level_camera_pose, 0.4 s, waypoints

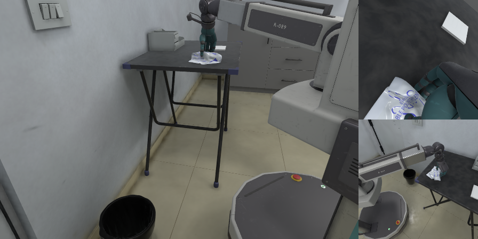R 116 236 1178, -15 94 -30, 27 33 90, 38, tips 15 19 122, 21 79 123, 4 65 124, -13 78 119, -27 80 107. Camera 1013, -1 46 89, 100 2 0
R529559544485594470527533590038t500500500i500500500m500500500r500500500l500500500

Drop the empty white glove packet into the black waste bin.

R530559544485594470527533590034i500499500m500492499r500499500l500499500
